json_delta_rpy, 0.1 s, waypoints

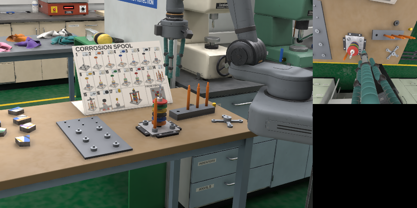R 494 -118 1015, 0 1 -100, 14 -99 -1, 30. Camera -2 1298 1401, 34 -88 -32, -93 -37 3

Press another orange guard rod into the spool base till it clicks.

{"arm": {"position": {"x": -17.5, "y": -90.8, "z": -34.1}, "rotation": {"roll": -0.4, "pitch": 0.5, "yaw": 2.8}}}
